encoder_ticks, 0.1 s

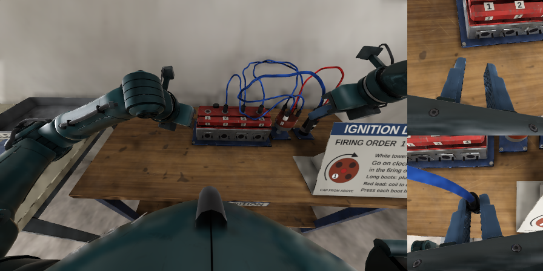R joints 107 80 -89 126 86 -78 34, 432 -310 331, 49 10 -87, 21 -98 0, 13. L joints 68 34 -61 131 47 -101 61, 443 80 292, 62 -15 -77, -29 -95 -5, 25. Torso joints 444. Base. Head 2 47. Camera 109 3 572, 69 3 -73, 4 -100 0
3266,2964,1038,3481,3027,1159,2440,13,2826,2430,1356,3537,2582,896,2745,25,444,0,0,2048,2073,2577

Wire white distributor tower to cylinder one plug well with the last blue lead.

3261,2948,1036,3479,3019,1163,2454,0,2823,2441,1361,3541,2585,900,2741,25,444,0,0,2048,2074,2577
